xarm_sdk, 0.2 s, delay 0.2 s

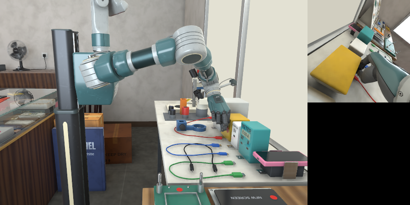R 567 -113 53, 12 1 -99, 5 -100 -1, 0, tips 11 49 119, 20 45 122, 7 55 125, -10 43 56, -22 42 51. Base. Camera 232 -970 358, 5 97 -22, 100 -5 1
arm.set_servo_cartesian([566.9, -113.2, 53.2, -179.7, -6.8, 2.7])
arm.set_gripper_position(0)
arm.move_thumb(10.8, 48.9, 119.1)
arm.move_index(19.7, 45.5, 121.9)
arm.move_middle(7.0, 55.4, 124.8)
arm.move_ring(-9.7, 42.7, 56.4)
arm.move_little(-22.4, 41.9, 51.3)
base.move(0.0, 0.0, 0.0)

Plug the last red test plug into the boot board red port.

arm.set_servo_cartesian([523.1, -105.6, 44.6, -179.9, -3.4, -8.3])
arm.set_gripper_position(281)
arm.move_thumb(14.8, 22.9, 122.1)
arm.move_index(26.1, 68.9, 126.6)
arm.move_middle(5.0, 70.6, 127.1)
arm.move_ring(-9.7, 40.7, 65.4)
arm.move_little(-21.4, 39.9, 56.3)
base.move(-0.1, -0.1, 0.0)
